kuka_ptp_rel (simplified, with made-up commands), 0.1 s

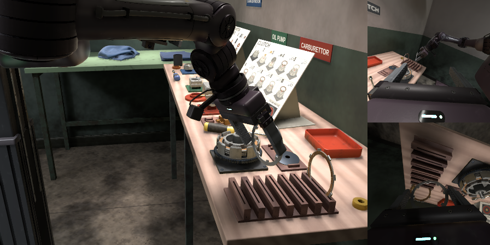R joints 61 75 -70 116 -60 -29 100, 522 -310 103, 51 0 -86, -31 93 -19, 98. L joints 28 100 -64 144 12 30 -104, 344 85 271, 27 -96 -7, -93 -28 25, 110. Torso joints 786. Base. Camera 283 -906 388, 12 93 -36, 99 -13 -1

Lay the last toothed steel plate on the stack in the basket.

R: PTP_REL {A1 2.85, A2 0.28, A3 -3.84, A4 0.46, A5 2.76, A6 1.12, A7 -10.48}
R: GRIP(87.9)
L: PTP_REL {A1 -0.02, A2 -0.04, A3 -0.02, A4 -0.05, A5 0.00, A6 0.03, A7 -0.04}
